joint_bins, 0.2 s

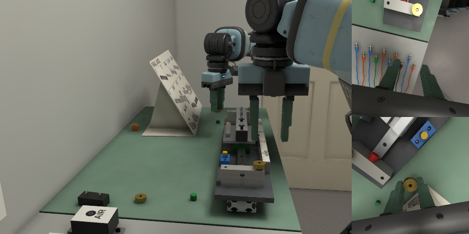R joints 114 36 -84 104 -90 95 -78, 489 -147 972, 1 0 -100, 56 83 0, 24. L joints 141 79 -95 124 -74 104 -44, 369 379 1066, 0 0 -100, -100 0 0, 40. Torso joints 421. Base. Camera 428 964 1268, 17 -94 -28, -98 -17 -3

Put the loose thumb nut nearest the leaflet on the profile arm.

136 109 135 131 137 137 74 0 128 128 128 128 128 128 128 92 128 128 128 128
